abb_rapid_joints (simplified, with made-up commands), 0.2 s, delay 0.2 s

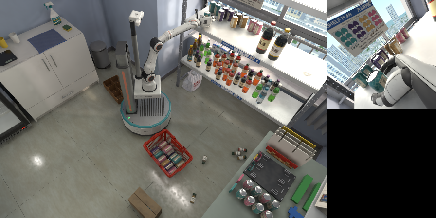R joints -30 10 74 25 25 42, 681 474 1149, 18 94 -29, 98 -19 -1, 80, tips 21 16 177, 33 117 178, 9 117 178, -14 57 94, -30 55 84. Torso joints 201. Base. Camera 153 -1565 2333, 2 59 -81, 100 -3 1
MoveAbsJ [-29.6,10.5,74.3,24.8,25.3,41.8], v10, fine, tool0;
g_MoveTo 80.3;
Set_thumb [21.3,15.7,176.9];
Set_index [33.4,117.4,178.2];
Set_middle [9.0,117.2,177.6];
Set_ring [-14.1,57.2,93.7];
Set_little [-30.0,55.3,84.3];
Set_torso [200.6];
Set_base [0.0,0.0,0.0];

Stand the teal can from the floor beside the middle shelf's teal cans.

MoveAbsJ [-25.5,13.6,70.9,43.4,34.4,18.5], v400, fine, tool0;
Set_thumb [21.0,15.1,176.9];
Set_index [33.4,117.6,178.2];
Set_middle [9.0,116.6,177.6];
Set_ring [-14.2,57.2,93.0];
Set_little [-29.5,55.2,84.2];
Set_base [0.0,0.1,0.0];
